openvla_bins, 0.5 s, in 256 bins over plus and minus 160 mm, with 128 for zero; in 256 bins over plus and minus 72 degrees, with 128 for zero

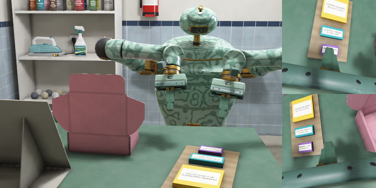R 104 48 1267, -6 94 -32, -96 3 28, 0. L 277 72 1208, -27 93 -26, -92 -17 36, 0. Base. Camera 500, 0 -97 -24

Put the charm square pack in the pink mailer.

128 163 136 128 128 128 0 128 163 136 128 128 128 1 128 128 128
